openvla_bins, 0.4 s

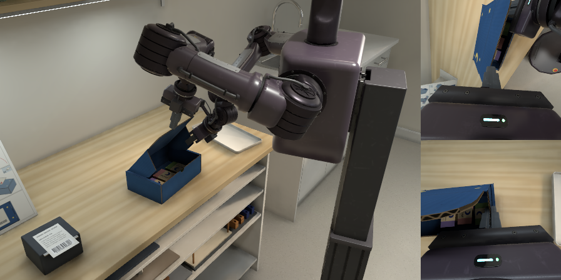R -76 3 1461, -60 43 68, 54 -40 74, 2. L -118 -50 1266, -29 73 61, 88 46 -13, 0. Base. Camera 850, 1 -87 -49

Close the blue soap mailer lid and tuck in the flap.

128 128 128 128 128 128 0 122 133 135 126 128 129 1 128 128 128
